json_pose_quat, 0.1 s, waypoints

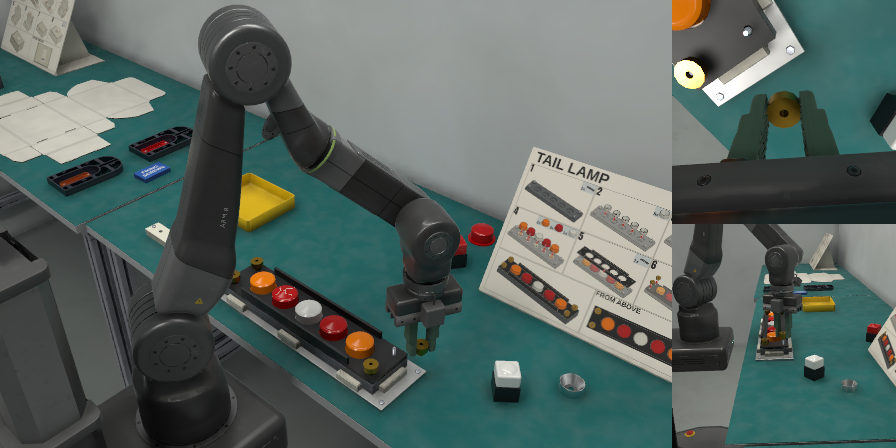R 367 -242 95, 0 1 -100, 88 -48 0, 23. Base. Camera -335 -735 902, 60 58 -55, 69 -73 -2
{"arm": {"position": [0.367, -0.242, 0.095], "rotation": [0.002, -0.861, -0.508, -0.003], "gripper": 0.023}, "base": [0.000, 0.000, 0.000]}

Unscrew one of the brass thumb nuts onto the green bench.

{"arm": {"position": [0.367, -0.256, 0.086], "rotation": [0.002, -0.957, -0.289, -0.003], "gripper": 0.000}}
